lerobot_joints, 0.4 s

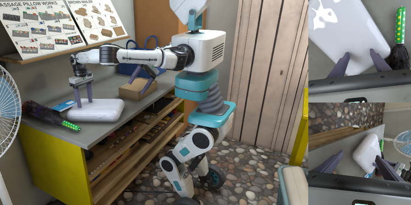R joints 77 15 -88 119 52 -57 128, 349 172 133, 21 69 -69, 20 66 72, 110. L joints 104 51 -117 71 104 -77 16, 545 407 77, 1 0 -100, 0 100 0, 70. Torso joints 281. Base. Camera -456 1198 624, 50 -76 -42, -84 -55 -2
{"right_j1.pos": 76.9, "right_j2.pos": 14.6, "right_j3.pos": -87.5, "right_j4.pos": 119.3, "right_j5.pos": 52.2, "right_j6.pos": -56.6, "right_j7.pos": 127.9, "right_grip.pos": 86, "left_j1.pos": 103.6, "left_j2.pos": 51.0, "left_j3.pos": -117.4, "left_j4.pos": 70.5, "left_j5.pos": 104.1, "left_j6.pos": -76.8, "left_j7.pos": 15.8, "left_grip.pos": 55, "t1.pos": 281.5, "forward.pos": 0.0, "left.pos": 0.0, "turn_left.pos": 0.0}

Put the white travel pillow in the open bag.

{"right_j1.pos": 76.8, "right_j2.pos": 11.4, "right_j3.pos": -88.0, "right_j4.pos": 109.5, "right_j5.pos": 56.5, "right_j6.pos": -51.8, "right_j7.pos": 119.9, "right_grip.pos": 86, "left_j1.pos": 104.5, "left_j2.pos": 55.7, "left_j3.pos": -118.4, "left_j4.pos": 76.0, "left_j5.pos": 102.1, "left_j6.pos": -76.2, "left_j7.pos": 34.6, "left_grip.pos": 55, "t1.pos": 281.1, "forward.pos": 0.0, "left.pos": 0.0, "turn_left.pos": 0.0}
